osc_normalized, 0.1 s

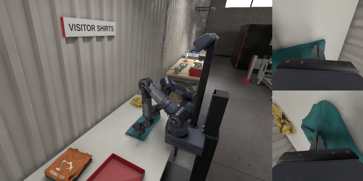R 398 -163 48, 49 -32 -81, -68 45 -58, 4. L 439 192 31, 67 0 -74, 74 0 67, 3. Base. Camera -66 1118 889, 43 -82 -39, -88 -48 4

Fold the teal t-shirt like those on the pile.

[-0.021, 0.005, 0.008, 0.014, 0.037, -0.001, 0.93, 0.000, 0.000, 0.000, 0.000, 0.000, 0.000, 0.96, 0.000, 0.000, 0.000]
